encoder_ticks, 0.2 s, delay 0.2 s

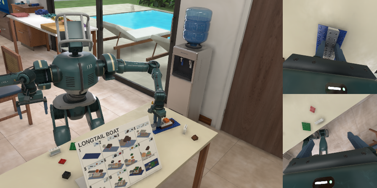R joints 105 75 -82 126 107 -105 54, 331 -301 268, 0 1 -100, 0 -100 -1, 110. L joints 58 83 -75 106 81 -75 -60, 373 434 44, 0 0 -100, -99 -10 0, 31. Torso joints 324. Base. Camera 1513 -333 967, -78 43 -46, 46 89 6
3248,2896,1113,3481,3268,849,2662,110,2710,2989,1190,3255,2973,1195,1364,31,324,0,0,2048

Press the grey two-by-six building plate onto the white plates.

3249,2895,1114,3480,3269,848,2663,110,2710,2992,1192,3261,2972,1193,1368,41,324,0,0,2048
